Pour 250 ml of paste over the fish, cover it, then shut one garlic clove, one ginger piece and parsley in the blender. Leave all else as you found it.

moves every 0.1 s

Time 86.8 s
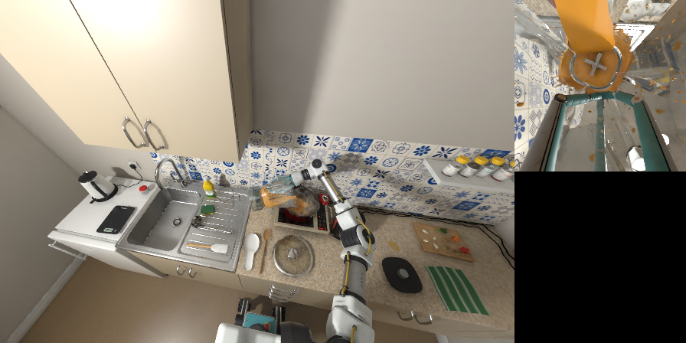C547 R515699399412546493477444421000t500499698i503504699m492505698e596671313

Rt503531485
Rt503531485
Rt503531485
Rt503531485
Rt503531485
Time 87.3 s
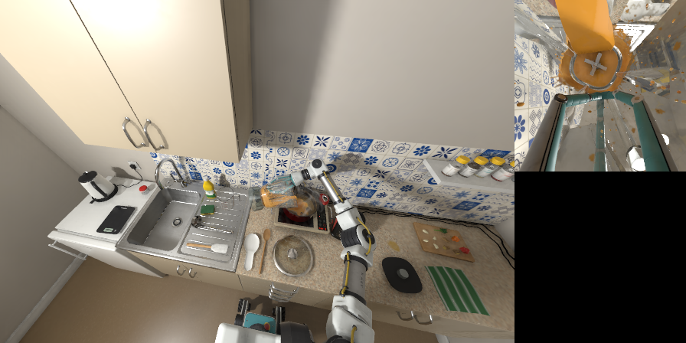C547 R515699399412546493477444421000t500499698i503504699m492505698e596671313

Rt503531485
Rt503531485
Rt503531485
R496497498501500496500t503531485
R491497497501500492500t503531485
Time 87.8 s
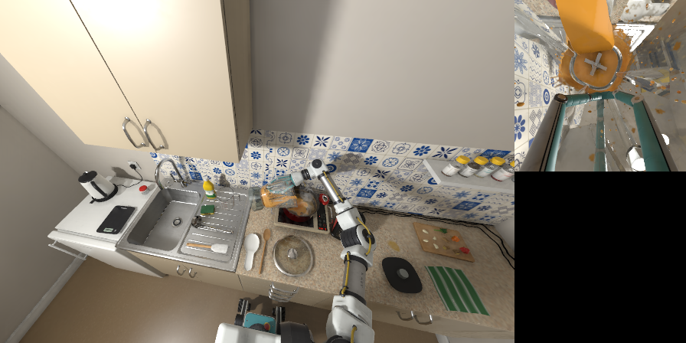C547 R515699399412547493477444421000t500499698i503504699m492505698e596671313

R485496497501500486500t503531485i443470449e492483506
R479495497501500482500t503531485e488476508
R476494497501500478500t503531485m545475470e483470511
R476493498501500476500t503531485e478468514
R478490497501500475500t503531485e473465514
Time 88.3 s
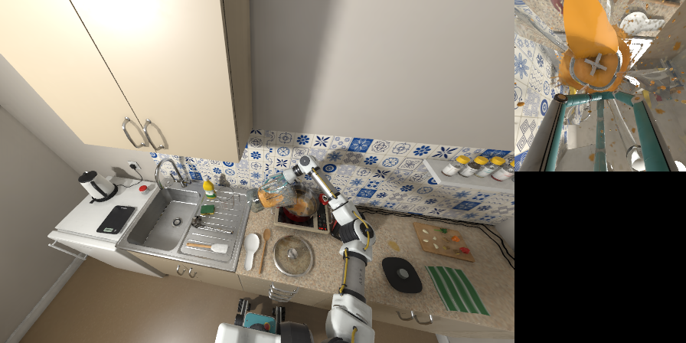C547 R508700398425566493464452420000t500499697i502504699m492505698e591662316

R481485498501500475500t503531485e469463513
R484477498501500476500t503531485e466460512
R487469498501500476500t503531485i443469449e461457511
R493463497501499476500t503530485e460456507
R499461495502497476500t503530485e460457505
